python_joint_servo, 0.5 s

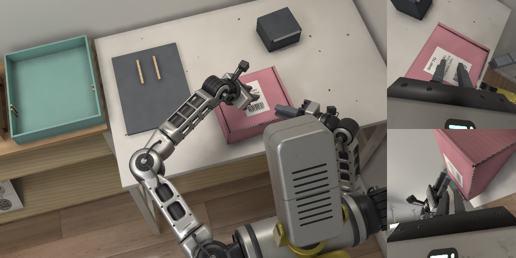R joints 10 4 4 136 -132 80 80, 444 -107 133, 70 66 -26, -34 -1 -94, 12. L joints 92 22 -88 82 -78 55 -16, 533 -50 122, 19 -62 -77, -96 -29 0, 28. Torso joints 277. Base. Camera -169 256 1446, 43 -7 -90, -28 -96 -6
right.servo_j([0.170, 0.066, 0.068, 2.371, -2.305, 1.392, 1.395])
right.gripper.move(0.012)
left.servo_j([1.614, 0.389, -1.530, 1.433, -1.360, 0.954, -0.282])
left.gripper.move(0.028)
torso.move(0.277)
base.move(0.000, 0.000, 0.000)

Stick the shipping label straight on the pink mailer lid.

right.servo_j([0.169, 0.066, 0.068, 2.368, -2.305, 1.391, 1.393])
left.servo_j([1.570, 0.416, -1.567, 1.513, -1.421, 0.889, -0.232])
